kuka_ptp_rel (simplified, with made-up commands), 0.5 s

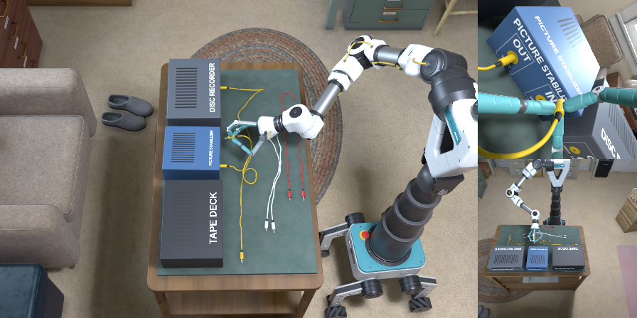R joints 26 51 -60 106 -16 -55 145, 672 -283 103, 86 -10 -49, 14 -89 44, 7, tips 0 -9 165, 12 7 166, -7 4 166. Torso joints 435. Base. Camera 778 775 1785, -7 -50 -86, -99 11 2

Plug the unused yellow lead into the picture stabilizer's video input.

PTP_REL {A1 -9.98, A2 -7.65, A3 9.36, A4 -11.00, A5 -18.39, A6 8.98, A7 7.13}
GRIP(0.0)
SET_thumb({thumb_x 0.0, thumb_y 0.8, thumb_z -0.2})
SET_index({index_x -1.0, index_y -0.9, index_z -0.7})
SET_middle({middle_x 0.7, middle_y -1.3, middle_z 0.1})
